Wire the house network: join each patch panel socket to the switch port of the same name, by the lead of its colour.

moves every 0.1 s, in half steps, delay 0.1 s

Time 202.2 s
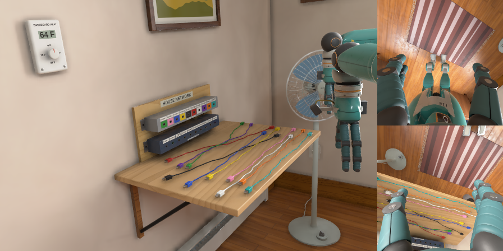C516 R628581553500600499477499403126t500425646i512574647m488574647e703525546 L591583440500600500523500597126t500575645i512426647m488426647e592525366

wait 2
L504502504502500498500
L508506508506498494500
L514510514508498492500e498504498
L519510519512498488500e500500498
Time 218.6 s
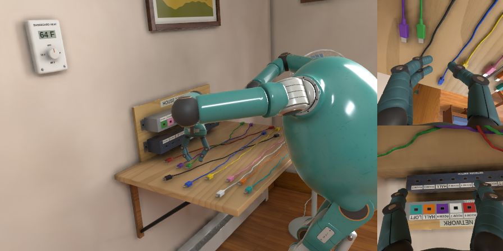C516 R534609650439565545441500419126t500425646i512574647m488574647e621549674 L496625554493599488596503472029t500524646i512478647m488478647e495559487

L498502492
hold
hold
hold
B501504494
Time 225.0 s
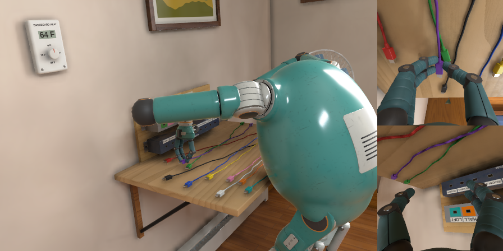C516 R554611661465573559410492457096t500442646i512555647m488555647e640549658 L487630569490599494567502426008t500512645i512489646m488485647e461561505

R544512511484526501500t500507500i500489500m500489500 L521500469498538500500e499486480
R542510509484524501500t500507500i500489500m500489500 L521500469498538500500e499484480
R544510511484524501500t500508500i500488500m500488500 L521500471500538500500
R544510511484526501500t500509500i500488500m500488500 L523502479500538500500
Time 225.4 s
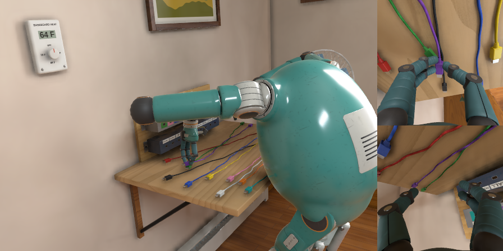C516 R564614663476579556404488476075t500449646i512541647m488541647e646548657 L491630562488599496542502409008t500512645i512489646m488485647e461558501

R544510511484526501500t500509500i500488500m500488500 L524502491500538500500
R544512511484524499500t500509500i500488500m500488500 L524502509500538500500
R544512511482524499500t500510500i500494500m500494500 L527502523500538500500
R542510513482526501500t500512500i500494500m500494500e528488491 L529500539500538500500
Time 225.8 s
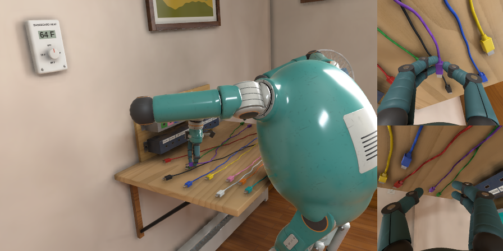C516 R574617665486586549401487496050t500460646i512527647m488527647e653547656 L497631562488599500515502401008t500512645i512489646m488485647e461559503

R544510513484526501500t500512500 L530500549500538500500
R544510511484526501500t500502500i500498500m500498500 L530502553500538500500
R546512510484526501500t500509498i500491498m500491498 L532504553500538500500
R544510513484524501500t500505500i500499500m500499500 L530500553500538500500
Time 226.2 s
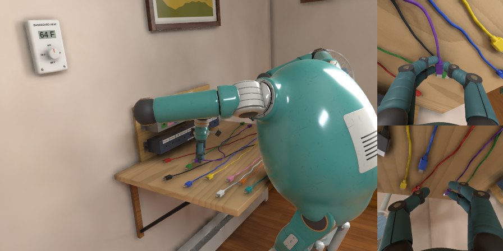C516 R584619667495592540402487517036t500470646i512523647m488523647e660545654 L503631572488599503486502401008t500512645i512489646m488485647e462563516

R544510511484524501500t500509498i500495499m500495499 L530500553500538500500
R544510511484526501500t500502500i500503500m500503500 L530500557500538500500
R546512512484526501500 L528500563502538500500
R546512510484526501500 L521494581502534500500
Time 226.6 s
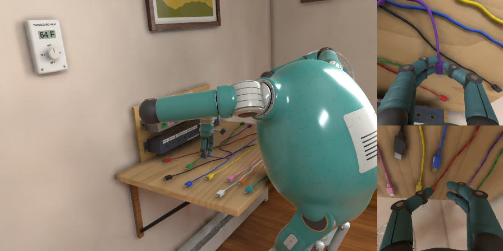C516 R594621670501596529408490537025t500478645i512520646m488520646e666544651 L510631585490599506458501409008t500512645i512489646m488485647e465566529

R544510511484524501500 L511490598500528500500e526494573
R544510513484524501500 L502486606500520500500e528490573
R542510513484524501500 L494482606502512498500
R534508509488520500500 L487474598506508496500
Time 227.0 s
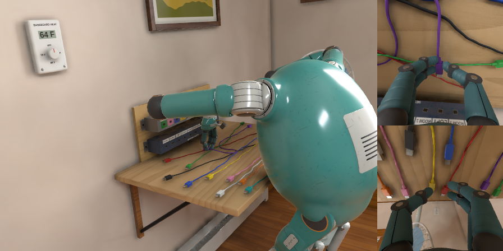C516 R604624672505598517416495554028t500477645i512522646m488522646e672543649 L511629606491599508442501419008t500512645i512489646m488485647e471565544

R524504505492514500500 L481470593508508494500
R512504502 L473476577510508492500
R504502502498502500500 L464482565510506492500
R500500500 L464492547506504494500
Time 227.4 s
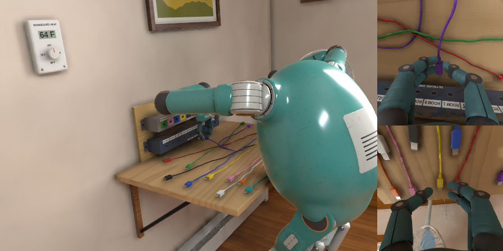C516 R608625673506599511421498562028t500477645i512522646m488522646e674543648 L506624625497599513438509422008t500512645i512489646m488485647e475564550

L469498531
L480502515
hold
hold
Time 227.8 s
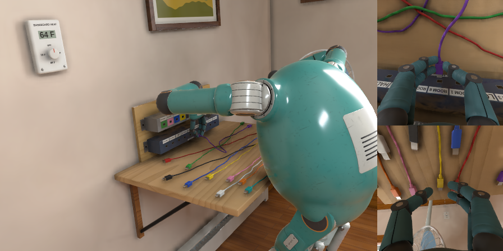C516 R608625673506599511421498562028t500477645i512522646m488522646e674543648 L501623631499599515437511423008t500512645i512489646m488485647e476564552

L500500500
hold
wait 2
L496500502498500502500
L492500506496500504500
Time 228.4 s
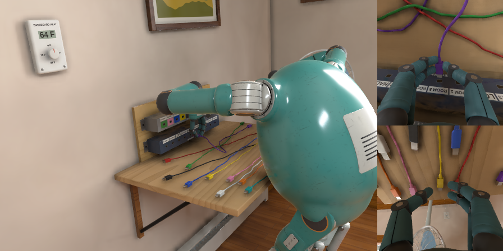C516 R608625673506599511421498562028t500477645i512522646m488522646e674543648 L500623631499599514437510423008t500512645i512489646m488485647e476564552

L492500508496502504500
L492500508496502504500
L490500508
L488500508
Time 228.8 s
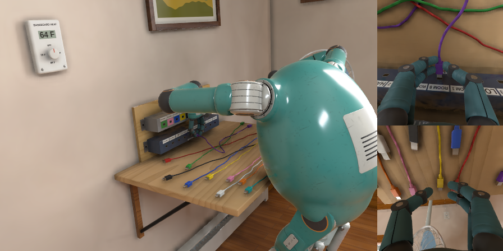C516 R608625673506599511421498562028t500477645i512522646m488522646e674543648 L498623632496599512436506424008t500512645i512489646m488485647e478563555

L488500508
L488500508
hold
L494500504
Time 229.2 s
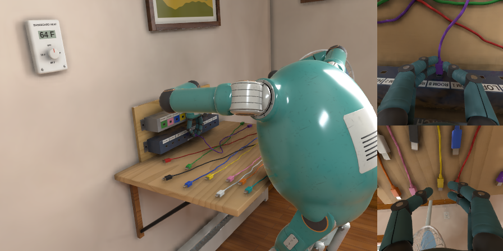C516 R608625673506599511421498562028t500477645i512522646m488522646e674543648 L497623634496599512436506424008t500512645i512489646m488485647e478563555

hold
hold
L490500508
L484500513
L478500515
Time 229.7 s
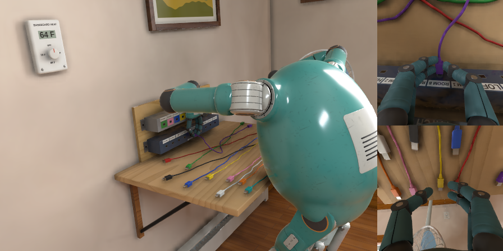C516 R608625673506599511421498562028t500477645i512522646m488522646e674543648 L496623634497599511436506424008t500512645i512488646m488486647e479563556

L475500517
hold
hold
hold
L488500508e500490500
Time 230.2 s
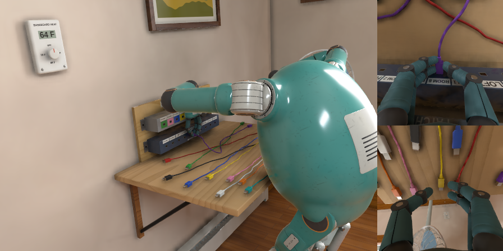C516 R608625673506599511421498562028t500477645i512522646m488522646e674543647 L495623635497599511435506424008t500512645i512489646m488486647e479563557

L492500504
L498500500
L502500498
L502500498
